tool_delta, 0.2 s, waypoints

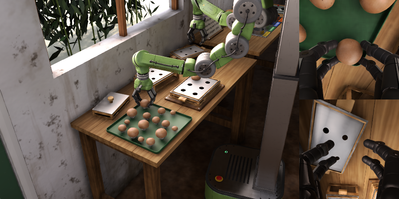R 270 829 1993, 0 100 -1, 81 0 -59, 54, tips 18 -35 146, 18 35 146, -18 34 146, -18 -35 146. L -73 921 1421, 0 100 0, -95 0 32, 40, tips 19 28 147, 18 -28 147, -18 -27 147, -18 27 147. Base. Camera 960, -3 54 84, 100 5 0

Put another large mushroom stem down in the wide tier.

R500500500500500500501t500501500i500499500m500500500r500500500 L500500500500500500484t500495499i500509498m500509498r500491498 B500500500
